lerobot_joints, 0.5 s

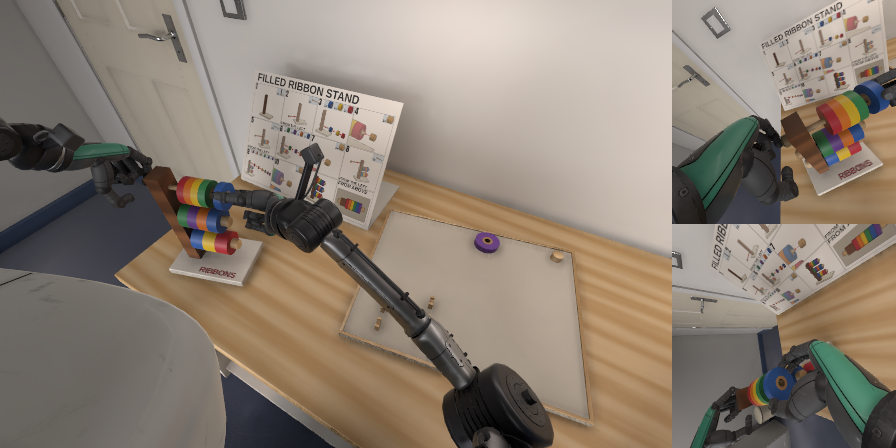R joints 67 21 -52 103 53 -49 133, 575 144 210, 6 100 3, 71 -2 -70, 45, tips 14 17 124, 24 76 126, 6 76 125, -10 43 56, -22 41 51. L joints 103 78 -72 108 85 -69 31, 559 318 208, 0 -18 -98, -100 4 -1, 19, tips 17 -24 106, 17 -71 108, 6 -44 74, -10 -40 66, -22 -39 59. Torso joints 148. Base. Camera 178 -152 601, 67 17 -72, 20 -98 -4
{"right_j1.pos": 67.3, "right_j2.pos": 20.8, "right_j3.pos": -52.0, "right_j4.pos": 102.8, "right_j5.pos": 53.3, "right_j6.pos": -49.5, "right_j7.pos": 133.3, "right_grip.pos": 47, "right_thumb_x.pos": 14.3, "right_thumb_y.pos": 16.7, "right_thumb_z.pos": 124.4, "right_index_x.pos": 23.7, "right_index_y.pos": 76.3, "right_index_z.pos": 125.5, "right_middle_x.pos": 6.4, "right_middle_y.pos": 76.5, "right_middle_z.pos": 125.3, "right_ring_x.pos": -10.4, "right_ring_y.pos": 42.7, "right_ring_z.pos": 56.0, "right_little_x.pos": -21.7, "right_little_y.pos": 41.4, "right_little_z.pos": 50.8, "left_j1.pos": 103.3, "left_j2.pos": 78.5, "left_j3.pos": -71.7, "left_j4.pos": 107.6, "left_j5.pos": 85.4, "left_j6.pos": -68.9, "left_j7.pos": 31.3, "left_grip.pos": 19, "left_thumb_x.pos": 16.8, "left_thumb_y.pos": -23.7, "left_thumb_z.pos": 106.4, "left_index_x.pos": 16.8, "left_index_y.pos": -70.6, "left_index_z.pos": 108.1, "left_middle_x.pos": 6.2, "left_middle_y.pos": -43.9, "left_middle_z.pos": 73.8, "left_ring_x.pos": -9.8, "left_ring_y.pos": -40.0, "left_ring_z.pos": 65.9, "left_little_x.pos": -21.5, "left_little_y.pos": -39.0, "left_little_z.pos": 59.5, "t1.pos": 148.5, "forward.pos": 0.0, "left.pos": 0.0, "turn_left.pos": 0.0}

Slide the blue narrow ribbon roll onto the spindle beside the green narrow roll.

{"right_j1.pos": 68.1, "right_j2.pos": 17.4, "right_j3.pos": -52.9, "right_j4.pos": 100.3, "right_j5.pos": 51.1, "right_j6.pos": -49.7, "right_j7.pos": 134.3, "right_grip.pos": 31, "right_thumb_x.pos": 15.1, "right_thumb_y.pos": 33.7, "right_thumb_z.pos": 121.5, "right_index_x.pos": 22.7, "right_index_y.pos": 67.0, "right_index_z.pos": 124.3, "right_middle_x.pos": 6.0, "right_middle_y.pos": 67.1, "right_middle_z.pos": 123.3, "right_ring_x.pos": -9.8, "right_ring_y.pos": 42.2, "right_ring_z.pos": 55.6, "right_little_x.pos": -21.3, "right_little_y.pos": 41.5, "right_little_z.pos": 50.8, "left_j1.pos": 103.3, "left_j2.pos": 78.5, "left_j3.pos": -71.7, "left_j4.pos": 107.6, "left_j5.pos": 85.4, "left_j6.pos": -68.9, "left_j7.pos": 31.2, "left_grip.pos": 20, "left_thumb_x.pos": 16.8, "left_thumb_y.pos": -23.6, "left_thumb_z.pos": 106.4, "left_index_x.pos": 16.8, "left_index_y.pos": -70.6, "left_index_z.pos": 107.1, "left_middle_x.pos": 6.2, "left_middle_y.pos": -43.9, "left_middle_z.pos": 73.9, "left_ring_x.pos": -9.9, "left_ring_y.pos": -40.0, "left_ring_z.pos": 65.9, "left_little_x.pos": -20.6, "left_little_y.pos": -38.3, "left_little_z.pos": 59.4, "t1.pos": 148.5, "forward.pos": 0.0, "left.pos": 0.0, "turn_left.pos": 0.0}
